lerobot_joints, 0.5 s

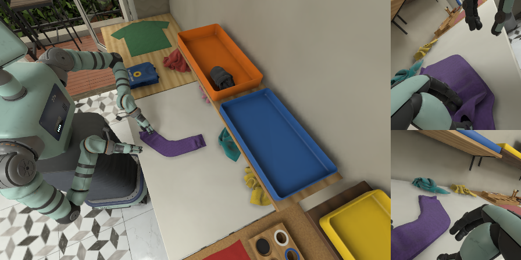R joints 9 21 -60 134 -8 -106 130, 339 -45 851, 45 37 -81, 84 -49 24, 32, tips 13 17 105, 18 62 105, 3 62 105. L joints 40 52 -67 126 35 -63 72, 372 76 796, 2 -13 -99, -81 58 -9, 27, tips 13 -21 104, 18 -60 105, 4 -61 105. Torso joints 244. Base. Camera 586 -464 1696, 6 50 -86, 100 -10 1
{"right_j1.pos": 9.0, "right_j2.pos": 21.5, "right_j3.pos": -60.4, "right_j4.pos": 133.9, "right_j5.pos": -8.3, "right_j6.pos": -105.7, "right_j7.pos": 129.7, "right_grip.pos": 40, "right_thumb_x.pos": 13.0, "right_thumb_y.pos": 16.8, "right_thumb_z.pos": 104.7, "right_index_x.pos": 17.7, "right_index_y.pos": 61.8, "right_index_z.pos": 105.2, "right_middle_x.pos": 3.4, "right_middle_y.pos": 61.7, "right_middle_z.pos": 105.2, "left_j1.pos": 40.2, "left_j2.pos": 51.7, "left_j3.pos": -67.1, "left_j4.pos": 126.1, "left_j5.pos": 35.5, "left_j6.pos": -63.5, "left_j7.pos": 72.5, "left_grip.pos": 33, "left_thumb_x.pos": 13.0, "left_thumb_y.pos": -20.7, "left_thumb_z.pos": 104.0, "left_index_x.pos": 17.5, "left_index_y.pos": -59.7, "left_index_z.pos": 105.1, "left_middle_x.pos": 3.6, "left_middle_y.pos": -60.6, "left_middle_z.pos": 105.1, "t1.pos": 243.5, "forward.pos": 0.0, "left.pos": 0.0, "turn_left.pos": 0.0}

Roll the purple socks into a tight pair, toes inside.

{"right_j1.pos": 9.0, "right_j2.pos": 21.5, "right_j3.pos": -60.3, "right_j4.pos": 133.8, "right_j5.pos": -8.1, "right_j6.pos": -105.6, "right_j7.pos": 129.7, "right_grip.pos": 41, "right_thumb_x.pos": 12.8, "right_thumb_y.pos": 16.8, "right_thumb_z.pos": 104.7, "right_index_x.pos": 17.8, "right_index_y.pos": 62.1, "right_index_z.pos": 105.3, "right_middle_x.pos": 3.4, "right_middle_y.pos": 62.0, "right_middle_z.pos": 105.2, "left_j1.pos": 39.5, "left_j2.pos": 51.3, "left_j3.pos": -67.2, "left_j4.pos": 125.3, "left_j5.pos": 34.1, "left_j6.pos": -62.7, "left_j7.pos": 72.3, "left_grip.pos": 34, "left_thumb_x.pos": 13.0, "left_thumb_y.pos": -19.0, "left_thumb_z.pos": 104.1, "left_index_x.pos": 17.5, "left_index_y.pos": -60.1, "left_index_z.pos": 104.7, "left_middle_x.pos": 3.6, "left_middle_y.pos": -59.5, "left_middle_z.pos": 105.3, "t1.pos": 243.4, "forward.pos": -0.1, "left.pos": -0.1, "turn_left.pos": 0.0}
